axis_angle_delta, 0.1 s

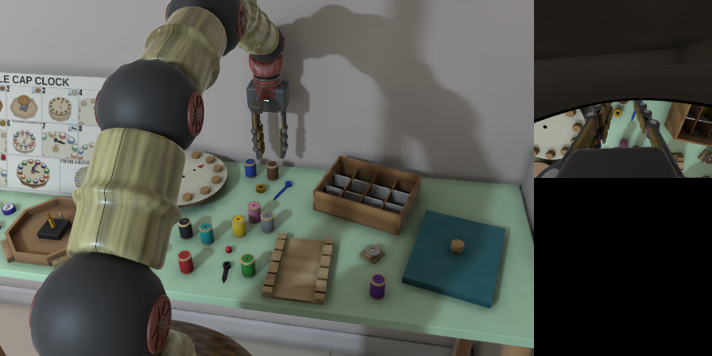R 814 109 91, 0 0 -100, 9 -100 0, 43. Base. Camera -217 -280 843, 74 29 -61, 33 -94 -5

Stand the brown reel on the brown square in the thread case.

position: 0.0 0.1 -0.7
base: 0.0 0.0 0.0
